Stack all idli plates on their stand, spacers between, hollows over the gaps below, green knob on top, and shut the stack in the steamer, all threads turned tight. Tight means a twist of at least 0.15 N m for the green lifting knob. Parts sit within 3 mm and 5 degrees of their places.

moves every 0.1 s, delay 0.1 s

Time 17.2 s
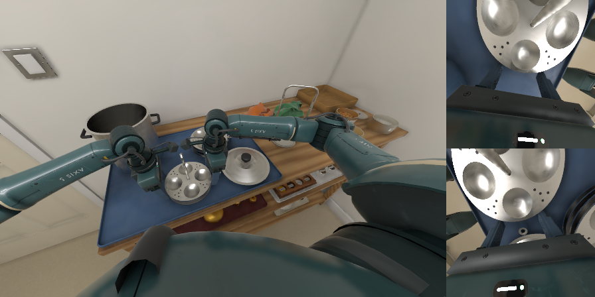C545 R490614329487599494464501593070e572563327 L452613317512599503537499407071e392562263

hold
hold
R498499498 L503499500
R502498500 L499498498
R505493501 L496493498
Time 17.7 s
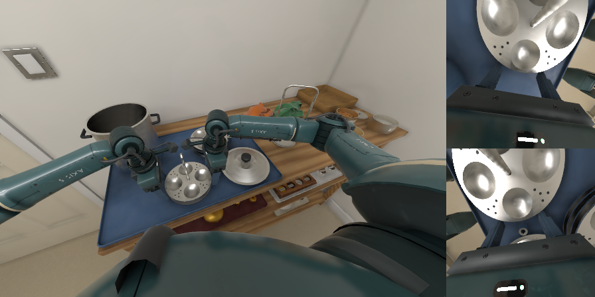C545 R490613329486599493464501593070e573563327 L452613316513599504536499407070e391562262

R506485503 L494488497
R504474506499502503500 L491486497
R503467511499504505472 L488487496
R508473525499505507500 L485485495
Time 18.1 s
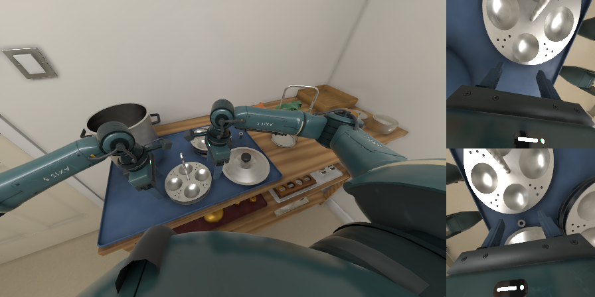C545 R492603332481598493466500594066e577559327 L448607315514599505536499407070e388560259

R513483540498505508500 L484482494
R515493547498505508500 L484478495
R515498549498505508500 L484475495
R516499549498505508500 L485473495
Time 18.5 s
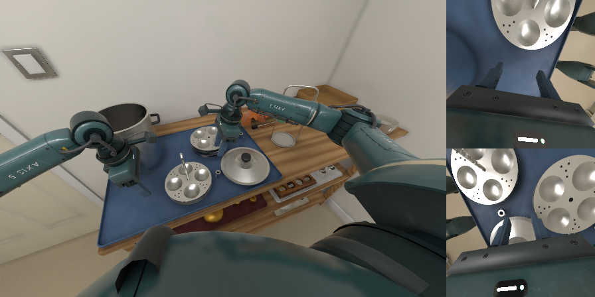C545 R498599351469595492474500597042e583557325 L441597313514599505536499407070e384555255

R516499549499505508500 L486473496
R516500549499506507500 L487473496
R516502548499506507500 L487473496
R513509543499505508500 L487474496
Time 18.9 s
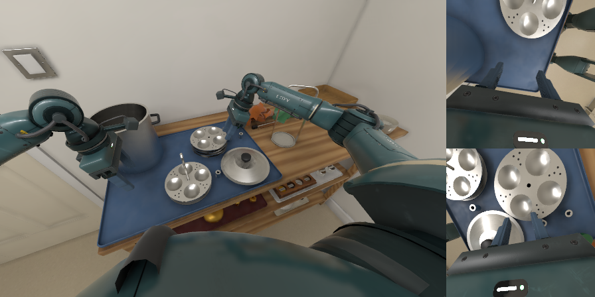C545 R505598373457590492482500598042e583557326 L435585311514599505536499407070e381549252

R510519535499505507500 L487475496
R506522520499504505500 L489479497
R501520507500502503500 L491483497
R500512501 L494488497
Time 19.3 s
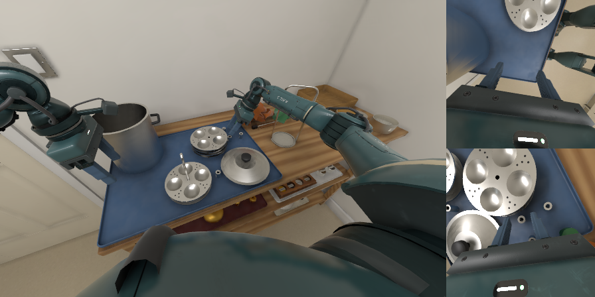C545 R507607383449586493487500599042e580561326 L431576309514599505536499407070e379545250

L496491499500500501500
R500500500
L500499500
hold
